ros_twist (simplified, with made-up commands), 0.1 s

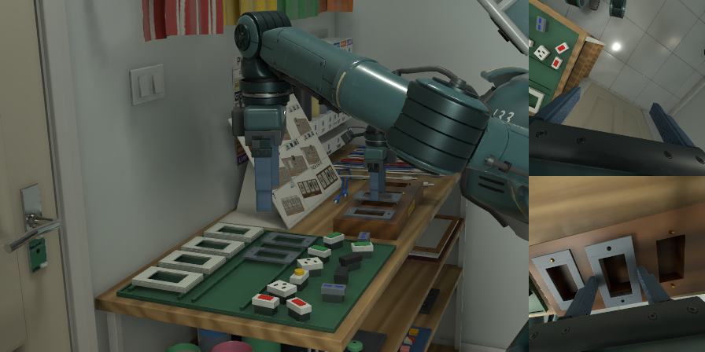R 264 -581 889, 0 0 -100, -27 -96 0, 63. L 462 207 1122, 0 0 -100, 0 100 0, 110. Base. Camera 373 1166 1396, 9 -96 -26, -100 -9 -3

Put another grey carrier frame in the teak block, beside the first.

right_twist: {linear: {x: 0.000, y: 0.001, z: -0.020}, angular: {x: 0.00, y: 0.00, z: 0.09}}
right_gripper: {position: 0.053}
left_twist: {linear: {x: 0.000, y: 0.000, z: 0.000}, angular: {x: 0.00, y: 0.00, z: 0.00}}
left_gripper: {position: 0.110}
cmd_vel: {linear: {x: 0.000, y: 0.000}, angular: {z: 0.00}}
